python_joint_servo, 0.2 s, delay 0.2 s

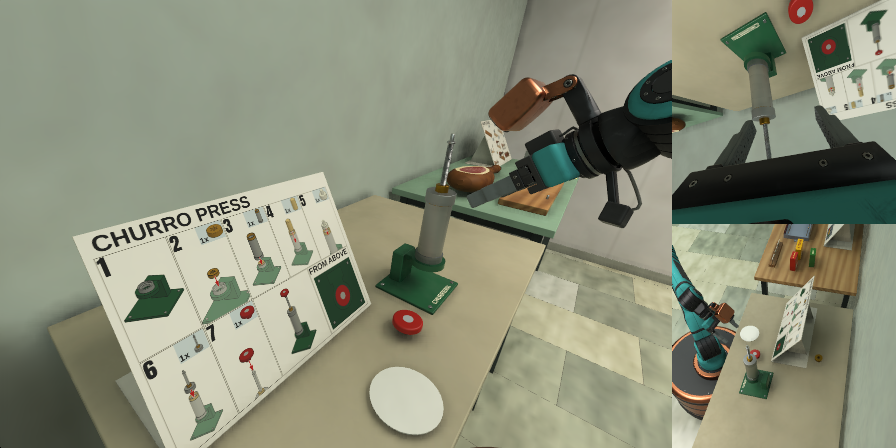R joints 35 -48 130 31 58 -42, 332 -72 287, 76 -1 -65, 1 100 -1, 83. Base. Camera 122 420 435, 70 -58 -41, -62 -79 5
arm.servo_j([0.608, -0.840, 2.272, 0.533, 1.006, -0.726])
arm.gripper.move(0.083)
base.move(0.000, 0.000, 0.000)

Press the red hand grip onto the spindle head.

arm.servo_j([0.396, -0.791, 2.354, 0.391, 1.073, -0.711])
